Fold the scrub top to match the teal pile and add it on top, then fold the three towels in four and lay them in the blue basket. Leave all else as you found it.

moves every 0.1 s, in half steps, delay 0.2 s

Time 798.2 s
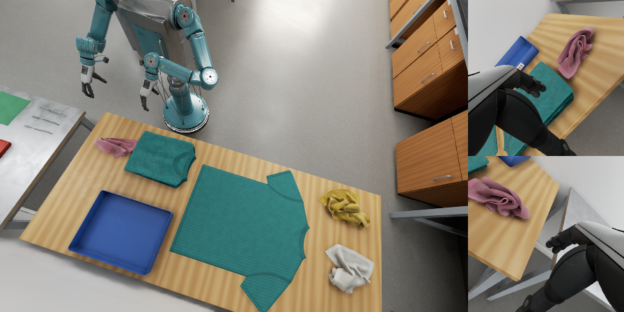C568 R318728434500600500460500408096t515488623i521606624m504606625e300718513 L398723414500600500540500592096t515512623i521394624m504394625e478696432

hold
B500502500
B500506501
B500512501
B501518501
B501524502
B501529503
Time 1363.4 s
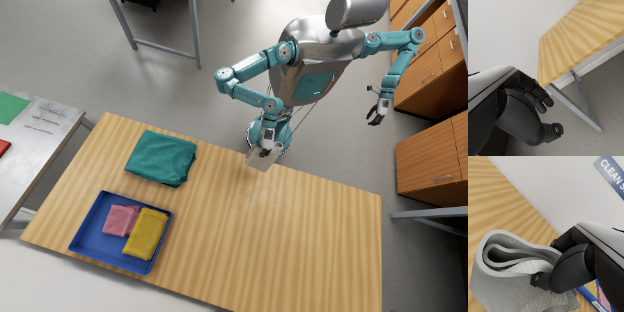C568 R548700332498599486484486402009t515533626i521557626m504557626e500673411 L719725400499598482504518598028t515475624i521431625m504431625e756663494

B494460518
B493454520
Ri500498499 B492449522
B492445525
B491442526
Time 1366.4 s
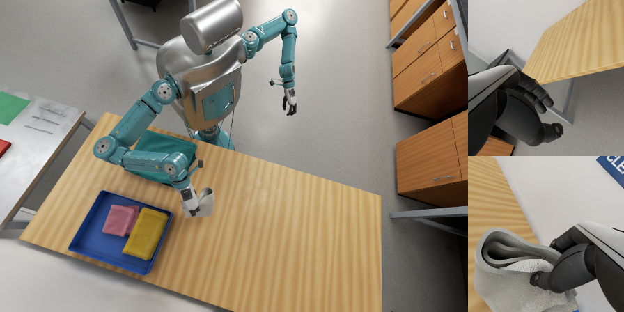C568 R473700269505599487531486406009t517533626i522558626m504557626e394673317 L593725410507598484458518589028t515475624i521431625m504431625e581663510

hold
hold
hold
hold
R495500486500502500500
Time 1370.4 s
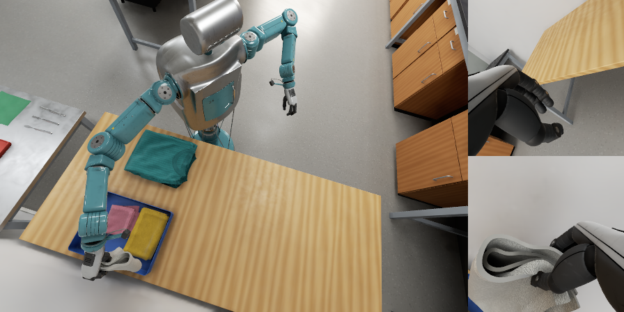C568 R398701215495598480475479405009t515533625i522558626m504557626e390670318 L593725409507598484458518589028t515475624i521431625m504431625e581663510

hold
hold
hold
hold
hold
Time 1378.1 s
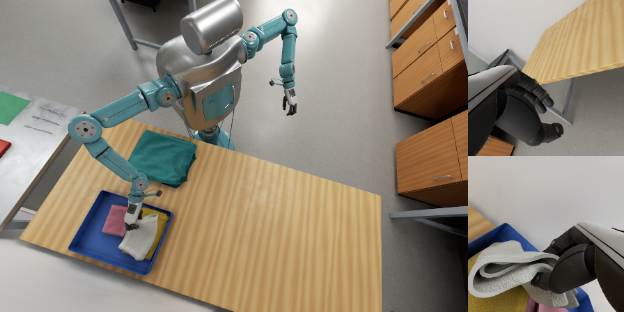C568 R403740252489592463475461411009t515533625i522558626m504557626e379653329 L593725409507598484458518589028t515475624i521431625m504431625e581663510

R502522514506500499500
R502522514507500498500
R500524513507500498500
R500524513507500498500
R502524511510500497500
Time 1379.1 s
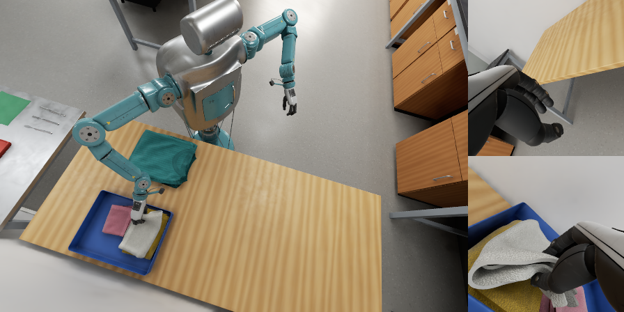C568 R404752259493596474474473407009t515533626i522557626m504557626e379658328 L593725409507598484458518589028t515475624i521431625m504431625e581663510

hold
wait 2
R500504500503500500500
R500508500
R500510500504500498500
R500510500504500498500
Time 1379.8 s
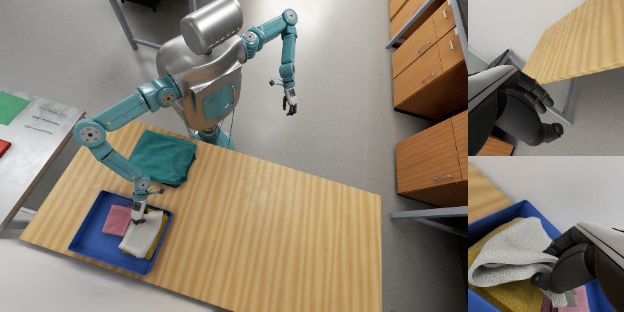C568 R404753259493597476474475407009t515533626i522557626m504557626e379658328 L593725409507598484458518589028t515475624i521431625m504431625e581663510

R500506500
hold
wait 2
Rt500504499m500499500
R500500500503500500500t500499499i500503500m500504500
Rt500494499i500509500m500509499
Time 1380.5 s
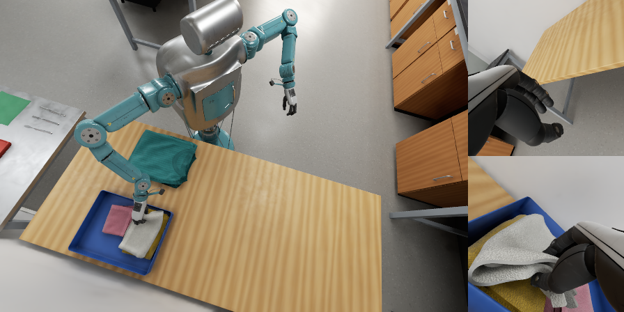C568 R404755259494597478473477406009t515533626i522557625m504557626e380660328 L593725409507598484458518589028t515475624i521431625m504431625e581663510

Rt500493499i500511500m500511499
Rt500493499i499509500m500509499
R502500501m500504500
R500500503503500500500t500498500i500501500
hold
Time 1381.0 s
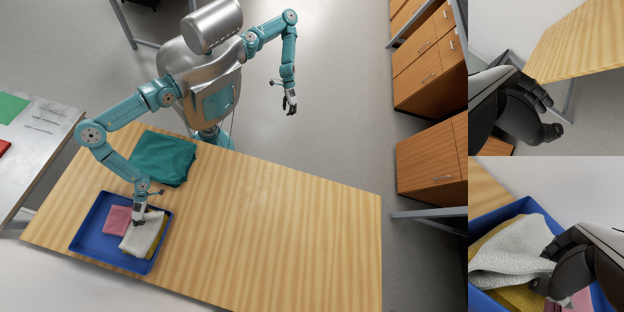C568 R404755259494598479473478406028t515526624i521568625m504568625e380659328 L593725409507598484458518589028t515475624i521431625m504431625e581663510

hold
Rt500501500
hold
hold
hold
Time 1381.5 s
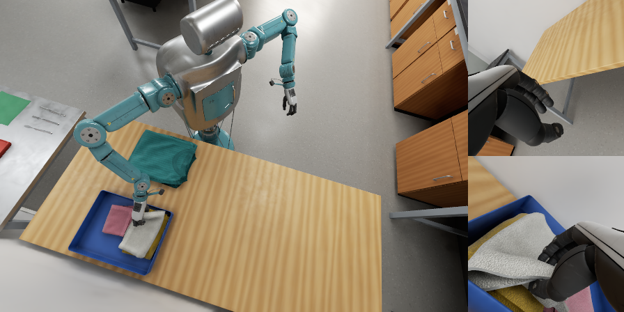C568 R404755260494598480473479406029t515525624i521569625m504569625e380659328 L593725409507598484458518589028t515475624i521431625m504431625e581663510

R501498506503500500500
R503494512506500499500
R507486518508500496500
R506482522511500496500
R505476521510500497500
R504472518508500499500
R505470514508500499500
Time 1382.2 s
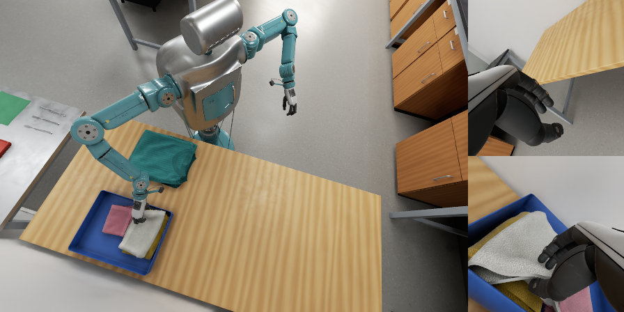C568 R405752263496599486473485405028t515525624i521569625m504569625e379655329 L593725409507598484458518589028t515475624i521431625m504431625e581663510

R504470511507500498500
R504468511506498499500
R504468511506496499500
R504468511504496498500e507462508
R507468510504496498500
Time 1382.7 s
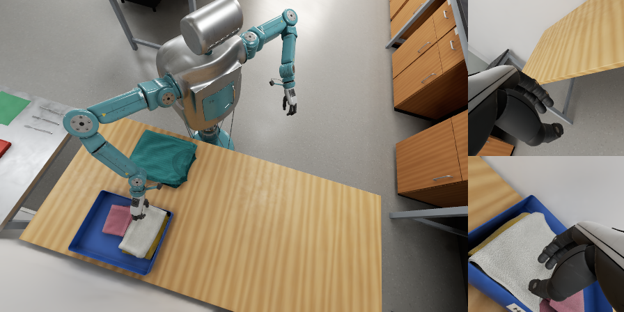C568 R406744268498600492473492404028t515525624i521569625m504569625e379646331 L593725409507598484458518589028t515475624i521431625m504431625e581663510

R508470509504496498500
R508470509504496498500
R507468510503496500500
R510470513503494500500
R512472514503492500500
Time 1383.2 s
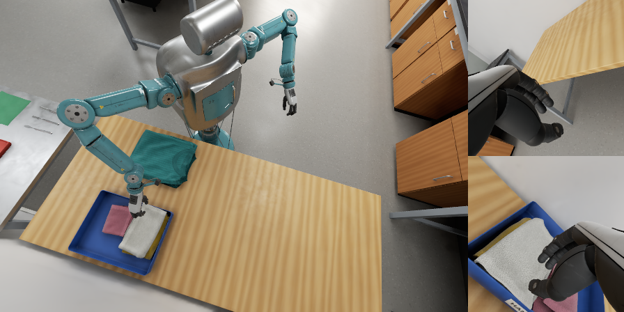C568 R408736270499600496477496403028t515525624i521569625m504569625e380636334 L593725409507598484458518589028t515475624i521431625m504431625e581664510

R512472514503492500500
R513472512503494500500
R515474514503494500500
R515476514503492500500
R516474515500492500500
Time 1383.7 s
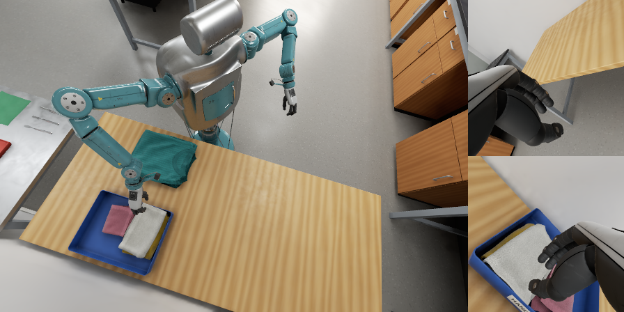C568 R411728274500600498483498402028t515525624i521569625m504569625e382628337 L593725409507598484458518589028t515475624i521431625m504431625e581663510

R516474515500494500500
R516478515503494500500
R515482514503494500500
R510488510
R506494505
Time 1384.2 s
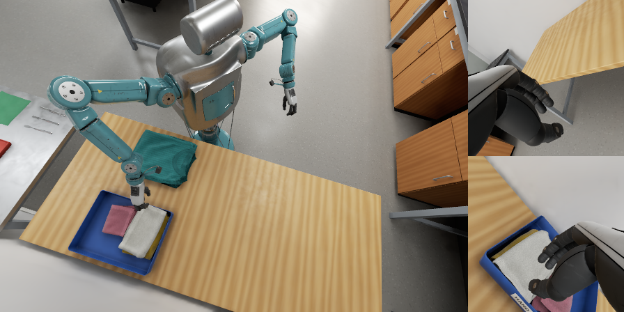C568 R416721278500600499489499401028t515525624i521569625m504569625e384622341 L593725409507598484458518589028t515475624i521431625m504431625e581663510

R502498501
hold
hold
hold
R496504492t500497500i500503500m500503500
R493510482t500492500i500508500m500508500
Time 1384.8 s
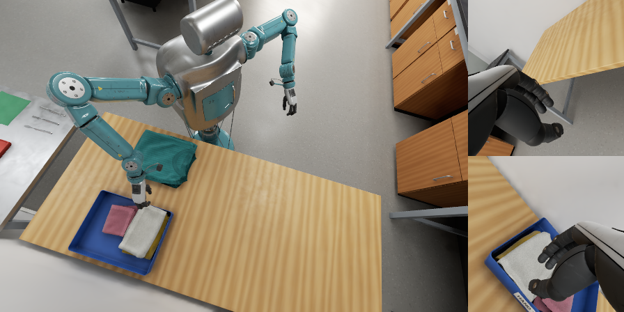C568 R417719279500600500491500400028t515525624i521569625m504569625e385620342 L593725409507598484458518589028t515475624i521431625m504431625e581664510

R491516471500502500500t500486500i500514500m500514500
R487520463497506500500t500487500i500513500m500513500
R487522460497506500500
R487522460497504500500
R487524460497504500500e501528476
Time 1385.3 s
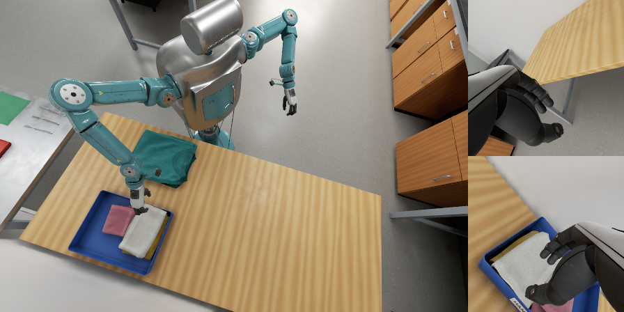C568 R415723274500600499489499401052t515514624i521581626m504581625e384624338 L593725409507598484458518589028t515475624i521431625m504431625e581663510

R486526462497506500500
R486526462
R487526463497504500500
R487526463497506500500
R487526463497506500500
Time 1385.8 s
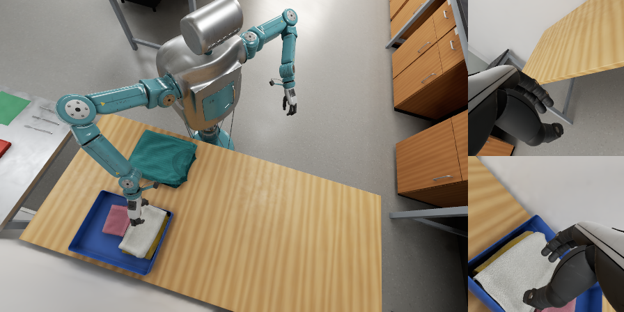C568 R412729263500600498484498401059t515510624i521584626m504584625e384632332 L593725409507598484458518589028t515475624i521431625m504431625e581663510

R487528463497504500500
R488528466497504500500
R488528466497506500500
R488530466497506500500
R487530463500504500500
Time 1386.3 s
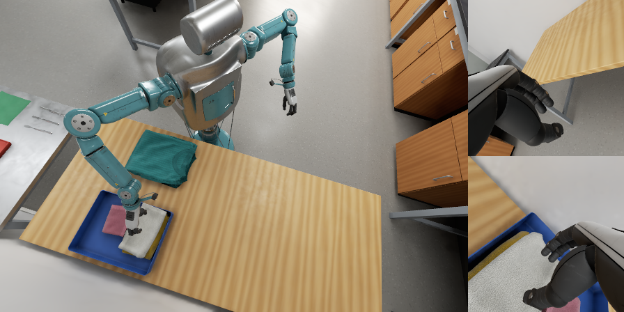C568 R408737253499600496480496402059t515510624i521584626m504584625e383643327 L593725409507598484458518589028t515475624i521431625m504431625e581663510

R487530463500504500500
R486528465500504500500
R486530465502504501500
R487532468503504500500
R489536472501504498500
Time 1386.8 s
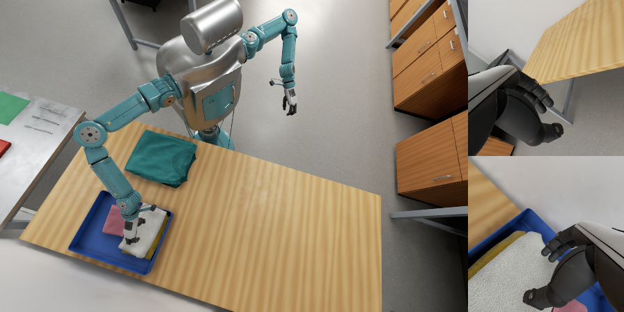C568 R405745244499600496475496403059t515510624i521584626m504584625e382660325 L593725409507598484458518589028t515475624i521431625m504431625e581663510

R493540480500504500500
R497542488
R499536492
R500528497
R500514500500500500500
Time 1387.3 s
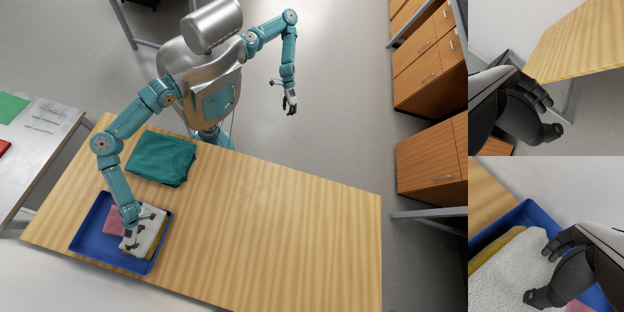C568 R402755238499600499472498404059t515510624i521584626m504584625e385680325 L593725409507598484458518589028t515475624i521431625m504431625e581663510

hold
hold
R500504500
R500506500
R500508500
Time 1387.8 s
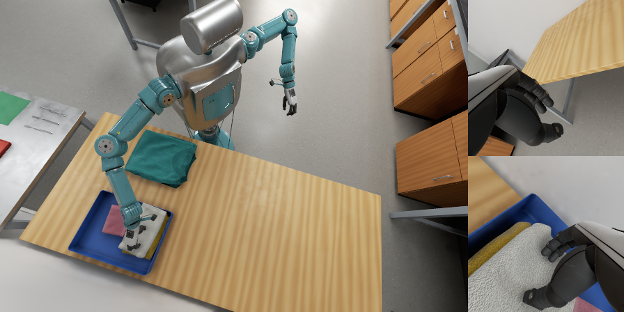C568 R402759237499600499472498404059t515510624i521584626m504584625e386683325 L593725409507598484458518589028t515475624i521431625m504431625e581663510

R500508500
hold
Rt501499500
Ri499500500
hold
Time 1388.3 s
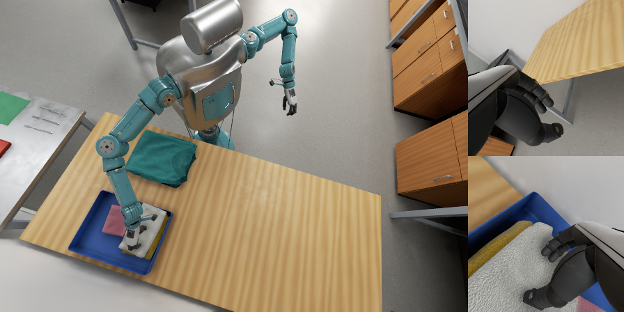C568 R402760237499600498472498404059t515510624i521584625m504584625e387684325 L593725409507598484458518589028t515475624i521431625m504431625e581663510

hold
R500504500
R500508500
R500510500
R500510500m499501501
Rt501499500
Ri501500500
hold
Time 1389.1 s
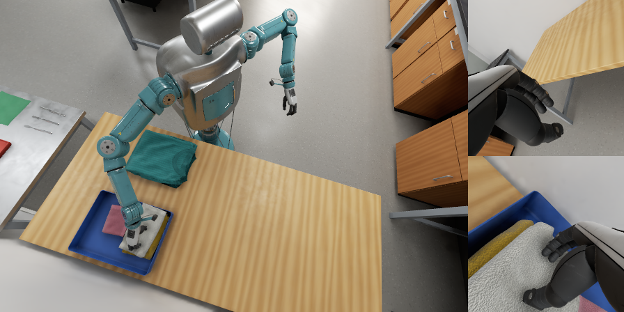C568 R402761237499600498472498404059t515510624i521584625m504584625e387685325 L593725410507598484458518589028t515475624i521431625m504431625e581663510

Rm500501500
hold
R498506499
R498506496t501498500
R498504493m500502500
R497504490t501499500
R496506489i500502499
R496506489m500503500
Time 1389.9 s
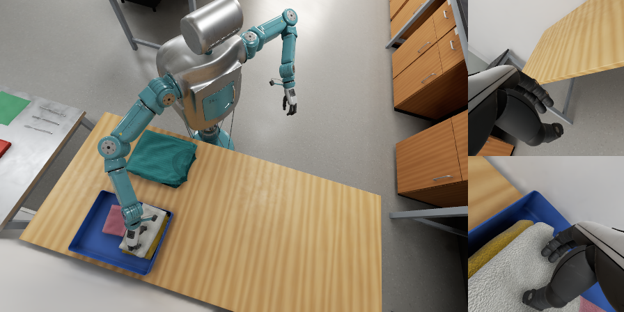C568 R402761236499600498472498404060t515508624i521583625m504583625e388686325 L593725410507598484458518589028t515475624i521431625m504431625e581663510

R497504488t501501500
R497504488i500503500
R498504489i500503501
R497506490m500503501
R496506492t500501501
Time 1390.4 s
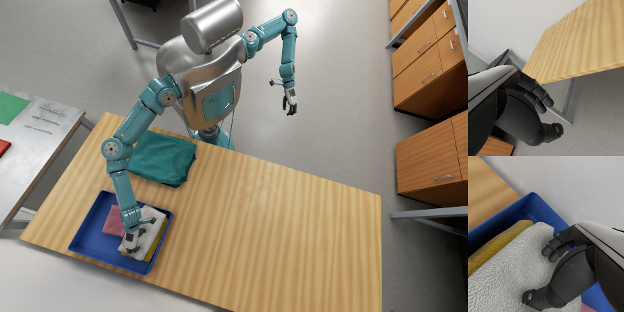C568 R401761233499600499472498404060t516508624i521584624m504584625e390688324 L593725410507598484458518589028t515475624i521431625m504431625e581663510

R498504493
hold
Rt499500500
hold
Rt499501500i500499500m500499500
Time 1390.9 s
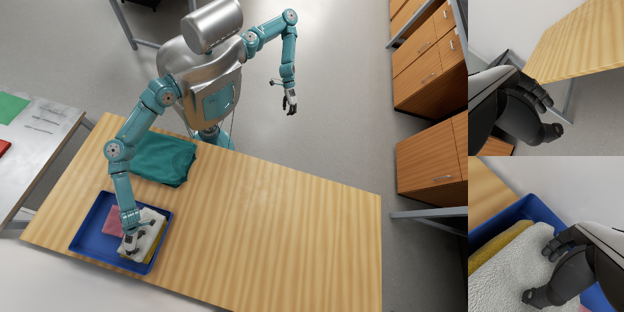C568 R401761232499600498472498404060t515510625i521584625m504584625e392689323 L593725410507598484458518589028t515475624i521431625m504431625e581663510

Rt500505500i500495500m500497500
hold
R498502499
R500496500t500503500m500498500
R500488500
R500480500t500501500
R502476501
R500474503m500498500
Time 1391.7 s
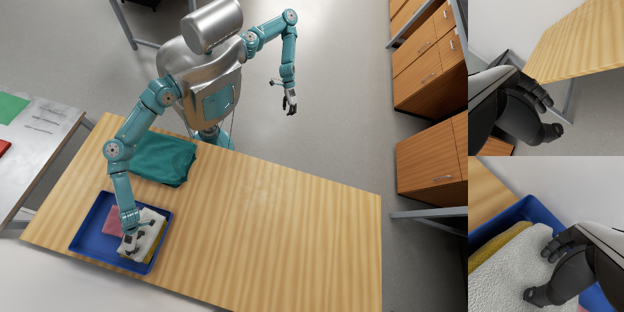C568 R401760232499600499472498404054t515512625i521581625m504582625e391688323 L593725409507598484458518589028t515475624i521431625m504431625e581663510

R499476502t500499499i500502500m500501500
R500482500t500497499i500505500m500504500
R500490500m500504500
Ri500503500
hold
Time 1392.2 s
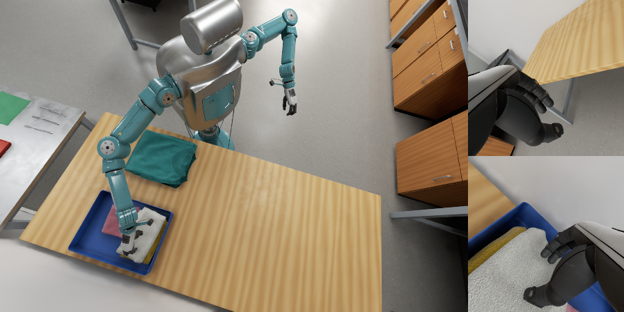C568 R401754232499600498472498404054t516512624i521581625m504582625e389684324 L593725409507598484458518589028t515475624i521431625m504431625e581663510

hold
R501490506t500496500i500503500m500503500
R500476513500498500500t500491500i500508500m500509500
R498462519497496500500t500486500i500513500m500514500
R500454527497494500500t500483500i500517499m500517500
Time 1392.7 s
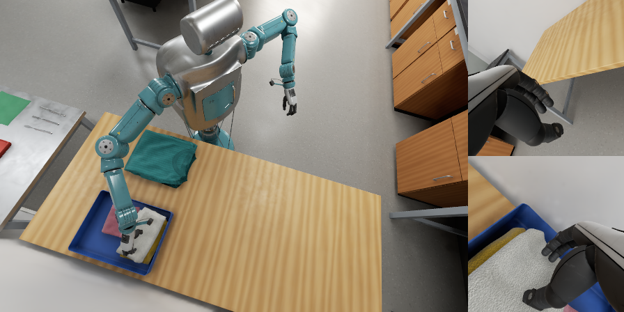C568 R401752233499600498472498404062t515508624i521586625m504585625e388683324 L593725409507598484458518589028t515475624i521431625m504431625e581663510

R503452532500494500500t500485499i500514499m500514500
R504454535500494500500
R506456539500494500500
R506458542501494498500
R504462545501494498500
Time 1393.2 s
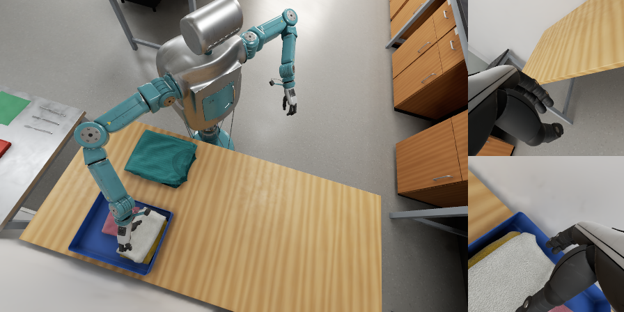C568 R401740241499600496478496403096t515488623i521605625m504605626e382659325 L593725409507598484458518589028t515475624i521431625m504431625e581663510

R503466547503494500500
R504468548503494500500
R506470549503494500500
R507472550503494500500
R507474550503494500500
